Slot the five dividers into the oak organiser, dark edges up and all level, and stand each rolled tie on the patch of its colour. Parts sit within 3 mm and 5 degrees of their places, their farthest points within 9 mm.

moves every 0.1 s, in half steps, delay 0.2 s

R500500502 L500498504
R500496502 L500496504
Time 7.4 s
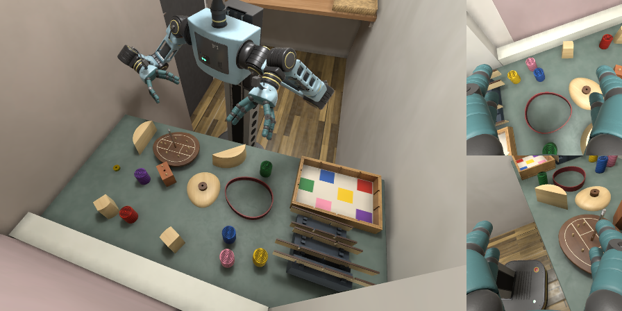C555 R417665462574546451439516422112t519434631i519566631m481566631r481434631e384688548 L506628371456555430422515561112t519566631i519434631m481434631r481566631e578653434

R500488502e500488500 L500488504e500488500
R500476504e500476500 L500476502e500476500
R500462504e502462502 L500460502e500462500
R500450504e500450500 L500448504e500450500
R500436502e498442496 L500436504e498440496
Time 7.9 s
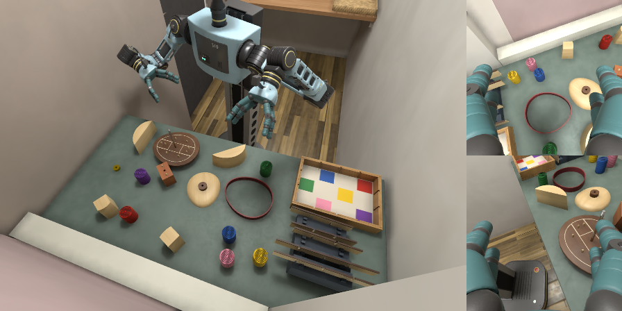C555 R417663462574546451439516422112t519434631i519566631m481566631r481434631e384685547 L506626371456556430422515561112t519566631i519434631m481434631r481566631e578650434

R500428502e494436494 L500428504e498432494
R500432502e496438496 L500430502e498434496
R500436504e498440498 L500436502e500438498
R500440504e500442500 L500440504e500442500
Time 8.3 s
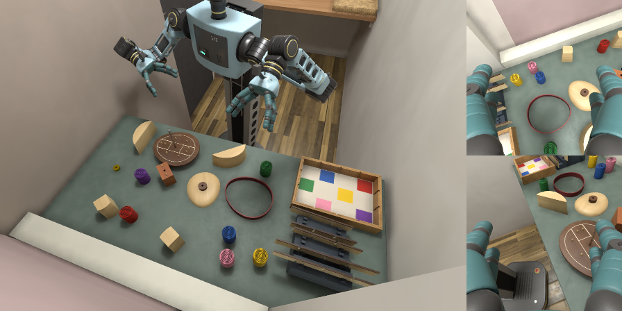C555 R417653462574546451439516422112t519434631i519566631m481566631r481434631e383676547 L506617372455556430422514561112t519566631i519434631m481434631r481566631e577640433

R500440504e500442500 L502440504e500442500
R502440502e500442498 L502438504e500440500
R500442502e500442500 L500440502e500442500
R500442502e500442500 L500440502e500442500
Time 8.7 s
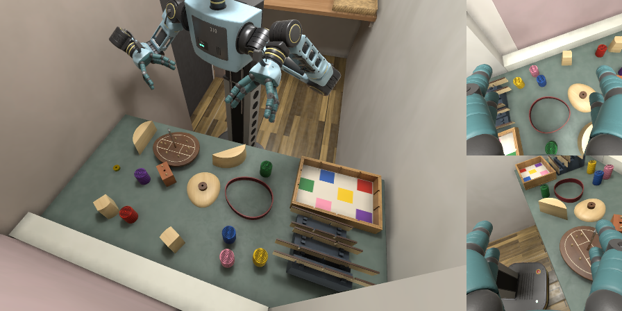C555 R417643462574546451439516422112t519434631i519566631m481566631r481434631e383666547 L506607371456556430422515561112t519566631i519434631m481434631r481566631e577631433

R500442502e500442500 L500440504e500442500
R500442504e500442500 L500440504e500442500
R500442504e500442500 L500440504e500442500
R500442504e500444500 L500442504e500442500
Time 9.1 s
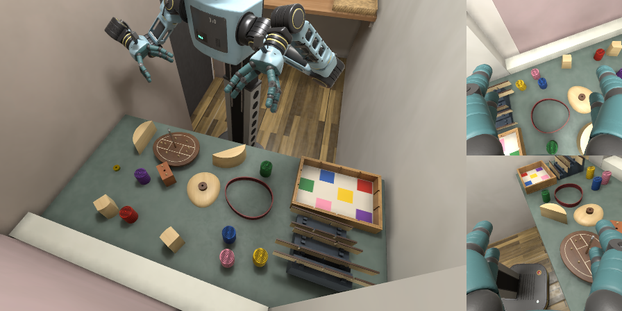C555 R417634462574546451439516422112t519434631i519566631m481566631r481434631e383657547 L506598371456556430422515561112t519566631i519434631m481434631r481566631e577621433

R500444504e502444500 L500444504e500444502
R500442502e500442500 L500442504e500442502
R500440502e500442500 L500440504e500440500
R500442502e500442500 L500440504e500442500
